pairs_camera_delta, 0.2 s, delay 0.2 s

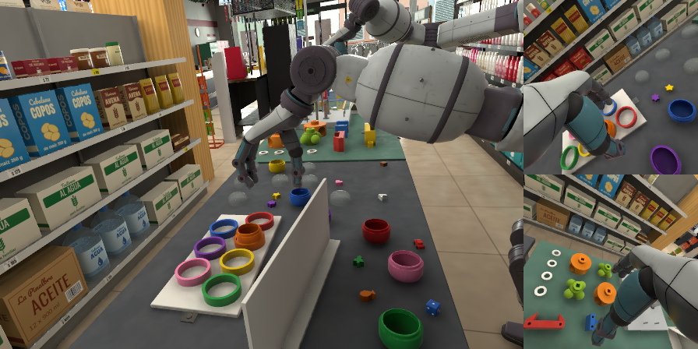R 280 -393 1311, 12 93 35, -80 -12 58, 119, tips 21 -14 152, 30 130 154, 6 130 155. L 25 8 734, 11 93 35, 92 4 -39, 82, tips 21 -6 153, 30 -109 155, 6 -109 155. Base. Camera 402, -12 -93 -35

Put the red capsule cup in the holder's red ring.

R: position x=+0 y=+0 z=+0 rotation rx=+0.1 ry=+0.0 rz=+0.0 thumb thumb_x=+0 thumb_y=+0 thumb_z=+0 | L: position x=+101 y=-11 z=+7 rotation rx=+1.4 ry=+10.8 rz=+3.6 grip=+1 thumb thumb_x=+0 thumb_y=+1 thumb_z=+0 index index_x=+0 index_y=+0 index_z=+0 middle middle_x=+0 middle_y=+0 middle_z=+0 | base forward=+0 left=+0 turn_left=+0.0
